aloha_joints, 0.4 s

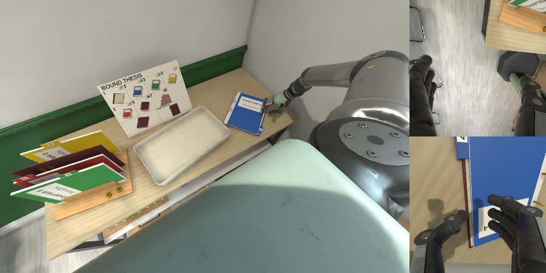R joints 75 76 -124 57 -25 36 51, 441 -679 848, 30 22 -93, 72 58 38, 31, tips 0 -25 145, 23 23 147, 0 23 147, -23 23 147. L joints 138 11 120 106 39 35 -121, 388 578 1132, 0 0 -100, 0 -100 0, 126, tips 0 76 145, 23 -74 147, 0 -74 147, -23 -74 147. Torso joints 839. Base. Head -32 58. Camera 112 -38 1551, 45 -27 -85, -52 -85 0
[2.403, 0.195, 2.092, 1.851, 0.674, 0.606, -2.110, 1.00, 0.000, 0.076, 0.145, 0.023, -0.074, 0.147, 0.000, -0.074, 0.147, -0.023, -0.074, 0.147, 1.304, 1.332, -2.167, 0.990, -0.443, 0.625, 0.893, 0.24, 0.000, -0.025, 0.145, 0.023, 0.023, 0.147, 0.000, 0.023, 0.147, -0.023, 0.023, 0.147, 0.839, 0.000, 0.000, 0.000, -0.551, 1.017]

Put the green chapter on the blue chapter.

[2.402, 0.196, 2.092, 1.853, 0.674, 0.602, -2.112, 1.00, 0.000, 0.076, 0.145, 0.023, -0.074, 0.147, 0.000, -0.074, 0.147, -0.023, -0.074, 0.147, 1.650, 1.288, -2.159, 1.096, -1.037, 0.419, 0.359, 0.24, 0.000, -0.025, 0.145, 0.023, 0.023, 0.147, 0.000, 0.023, 0.147, -0.023, 0.023, 0.147, 0.841, 0.000, 0.000, 0.000, -0.549, 1.017]
